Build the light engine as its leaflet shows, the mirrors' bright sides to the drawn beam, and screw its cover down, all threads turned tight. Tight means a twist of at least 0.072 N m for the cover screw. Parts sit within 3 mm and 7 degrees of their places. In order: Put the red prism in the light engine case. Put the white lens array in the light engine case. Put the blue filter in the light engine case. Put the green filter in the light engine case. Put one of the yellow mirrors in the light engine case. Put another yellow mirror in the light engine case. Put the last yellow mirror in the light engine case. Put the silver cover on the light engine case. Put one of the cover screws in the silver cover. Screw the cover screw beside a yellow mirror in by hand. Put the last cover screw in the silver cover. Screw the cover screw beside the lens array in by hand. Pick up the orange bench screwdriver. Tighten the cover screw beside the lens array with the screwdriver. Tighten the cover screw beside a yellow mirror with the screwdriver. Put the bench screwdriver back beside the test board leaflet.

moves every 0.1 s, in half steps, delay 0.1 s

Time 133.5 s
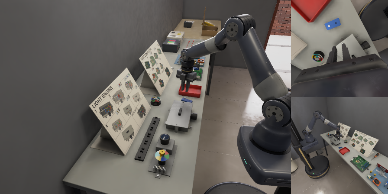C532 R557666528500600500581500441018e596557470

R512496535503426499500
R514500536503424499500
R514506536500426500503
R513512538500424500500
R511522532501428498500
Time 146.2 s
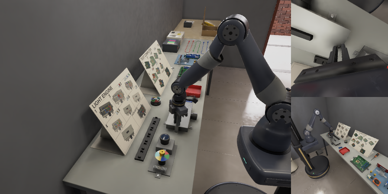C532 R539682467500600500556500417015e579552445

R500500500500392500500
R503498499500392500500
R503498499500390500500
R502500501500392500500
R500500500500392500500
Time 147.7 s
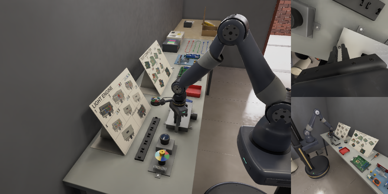C532 R539683467500600500456500590015e580552445

R500498500500390500500
R502500501502390501500
R502500501502392501500
R501498498500394500500
R501498498500392500500
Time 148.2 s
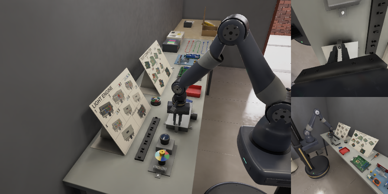C532 R539683467500600500400500506015e580552445

R502500501500396500500
R502500501502438501500
R502498501502478501500
hold
hold
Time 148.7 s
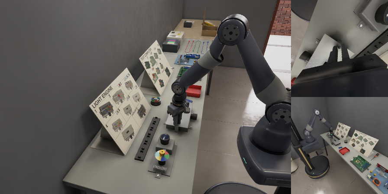C532 R539682467500600500419500441015e580552444

R500500500
hold
R501500498500500500485
hold
R502498501
hold
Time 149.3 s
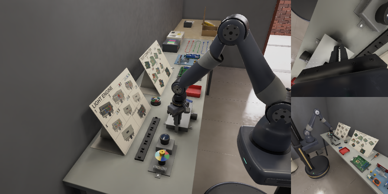C532 R539683467500600500419500441008e579552445

R500498500500524500500
R500498500500568500500
R500498500499598502500
R500498500499606502500
R500498500498610499500
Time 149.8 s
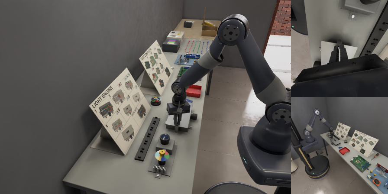C532 R539683467500600500400500492008e579552444

R500498500498610499500
R500498500499610502500
R502498501499608502500
R502498501500608500500
R503498499500610500500
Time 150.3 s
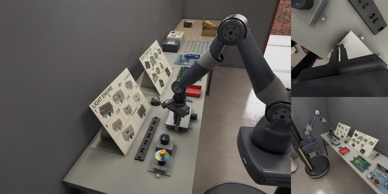C532 R539683467500600500442500582008e580552445

R503498499500608500500
R503498499498608499500
R503498499498610499500
R503498499498608499500
R501498498499608502500
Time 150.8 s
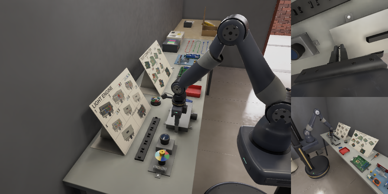C532 R539683467500600500541500591008e579552445

R501498498499610502500
R501498498498608499500
R501498498498610499500
R501498498499610502500
R501498498499610502500
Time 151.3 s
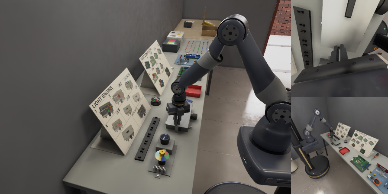C532 R539683467501600500599499511008e579552445

R501498498499610502500
R501498498500608500500
R501498498500610500500
R501498498499610502500
R501498498499612502500
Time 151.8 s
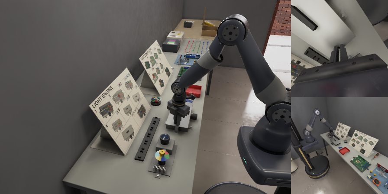C532 R539683467500600500560500420008e579552445

R501498498497608501500
R501498498497584501510
R501498498500540500507
hold
R500500500
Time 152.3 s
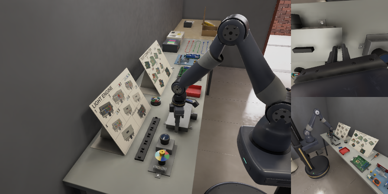C532 R539683466500600500494500400015e579552444

R500500500500476500500
R500500500500432500500
R502498501500400500500
R502498501500392500500
R502500501500392500500
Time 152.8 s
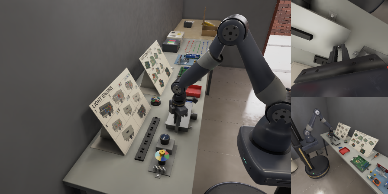C532 R539683467500600500548500412015e579552445

R500500500500392500500
R500498500500390500500
R503498499500392500500
R503500499500390500500
R502500501500392500500
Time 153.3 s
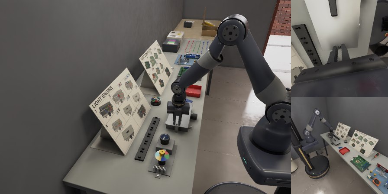C532 R539683467500600500600500496015e579552445

R500498500500390500500
R500498500500390500500
R503500499502390501500
R503500499502392501500
R500498500500392500500
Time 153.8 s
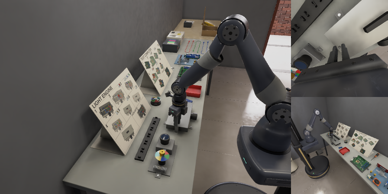C532 R539683467500600500544500590015e579552444

R500498500500392500500
R502500501500392500500
R502500501500392500500
R502498501500390500500
R502498501502390501500
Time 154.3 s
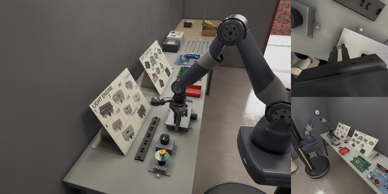C532 R539683467500600500455500589015e579552445

R502498501502392501500
R501500498500392500500
R501500498500390500500
R502498501502392501500
R502498501502390501500
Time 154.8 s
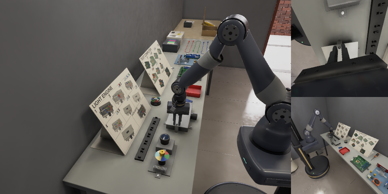C532 R539683467500600500400500496015e579552445

R500500500500392500500
R500500500500418500500
R502498501500460500500
R503498499
hold
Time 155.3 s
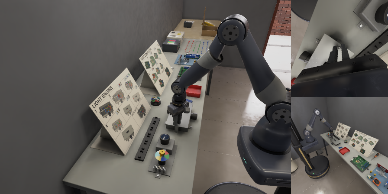C532 R539683467500600499420500440015e579552445

hold
R502500501500500500485
hold
hold
R500498500
R500498500500526500500
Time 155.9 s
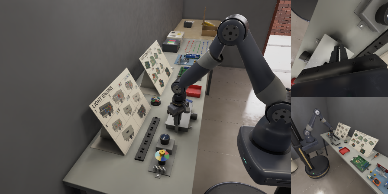C532 R539683467500600499420500441007e579552445

R500498500500570500500
R500498500500600500500
R500498500500606500500
R500498500500610500500
R500498500500608500500
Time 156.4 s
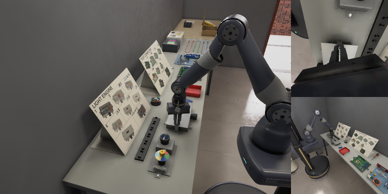C532 R539683467500600500400500502007e579552445

R500498500500610500500
R502498501500610500500
R503498499500610500500
R503498499499608502500
R503498499499608502500
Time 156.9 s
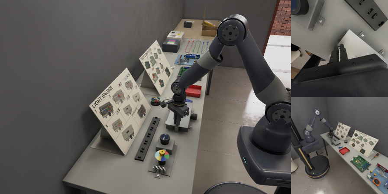C532 R539683467500600500460500592007e579552445

R503498499500610500500
R503498499498610499500
R501498498498608499500
R501498498498608499500
R501498498500608500500
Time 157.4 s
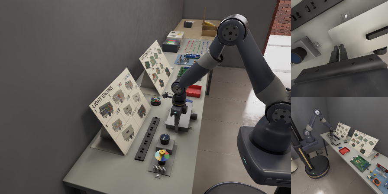C532 R539683467500600500559500581007e579552445

R501498498499610502500
R501498498499610502500
R501498498497608501500
R501498498497608501500
R501498498500608500500
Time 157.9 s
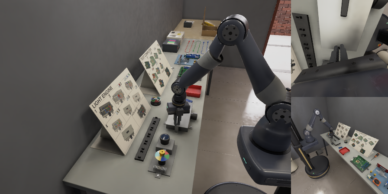C532 R539683467500600500600500490008e579552445

R501498498500610500500
R501498498499608502500
R501498498499606502500
R501498498498610499500
R501498498498608499500
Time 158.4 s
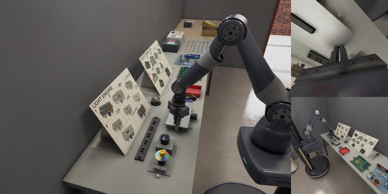C532 R539683467500600500543500410008e579552445

R501498498499586502510
R501498498499540502507
R500500500500510500500
hold
R502500501500474500500
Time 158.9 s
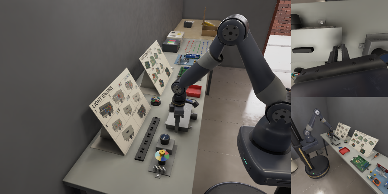C532 R539683467500600500494500400015e579552445

R503498499500430500500
R503498499500400500500
R500498500502392501500
R500500500502394501500
R502500501500392500500
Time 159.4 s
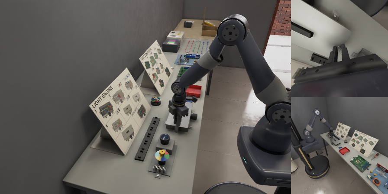C532 R539683467500600500564500423015e579552445

R502498501500388500500
R500498500500392500500
R501500498500390500500
R503500499500390500500
R502498501500390500500
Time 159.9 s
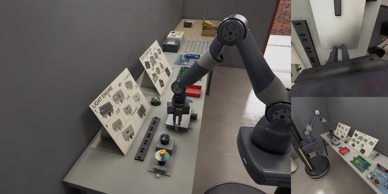C532 R539683467500600500599500517015e579552445

R502498501502390501500
R502500501502390501500
R500500500500392500500
R500498500500392500500
R503498499502392501500
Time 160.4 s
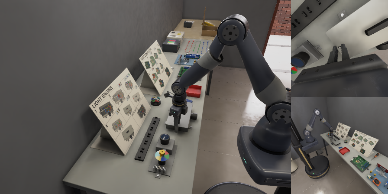C532 R539683467500600500545500589015e579553445

R503498499502392501500
R500500500501390498500
R500500500501390498500
R502500501500392500500
R502498501500392500500
